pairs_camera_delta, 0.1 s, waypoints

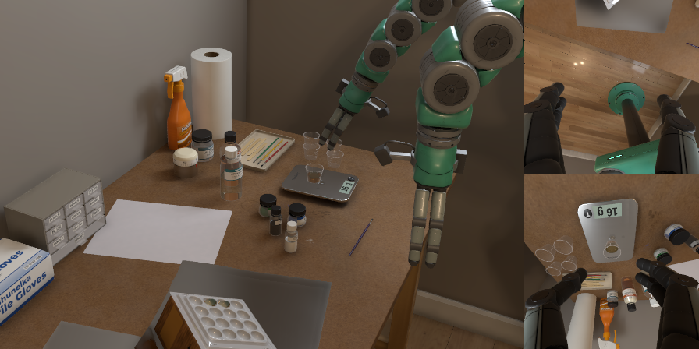R 169 -94 1572, -37 72 58, -41 44 -80, 69, tips 0 -44 146, 12 42 147, -12 42 147. L 240 79 1001, -2 87 50, 19 -49 85, 126, tips 0 75 145, 12 -74 147, -12 -74 147. Camera 1604, 2 -87 -50

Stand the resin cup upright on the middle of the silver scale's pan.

done
